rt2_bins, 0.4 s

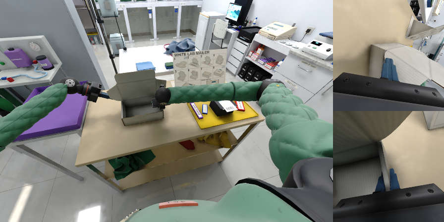R 724 -118 851, 52 0 -85, 1 -100 0, 9. L 775 169 944, 2 -82 -57, -3 -57 82, 0. Base. Head -14 47. Camera 141 -18 1443, 65 -16 -74, -24 -97 0

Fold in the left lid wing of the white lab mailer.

0 128 128 116 128 128 128 255 127 128 129 128 128 128 250 128 128 128 128 128
